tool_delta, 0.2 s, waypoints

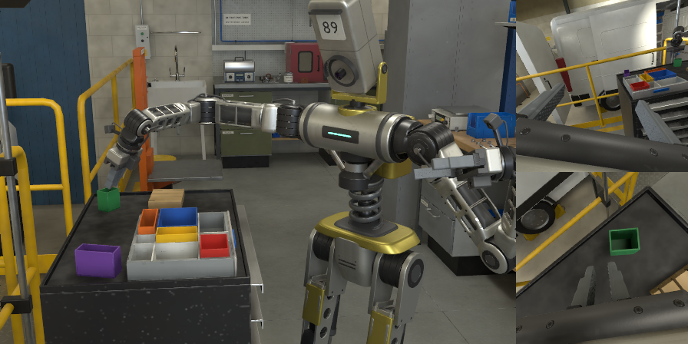R -423 483 1632, -44 88 18, 36 0 93, 20. L 333 299 1103, -100 7 -5, -2 41 91, 110. Base. Camera 586, 0 27 96, 100 0 0

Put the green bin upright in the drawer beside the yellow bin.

R530515522494502510500 L500500500 B500500500
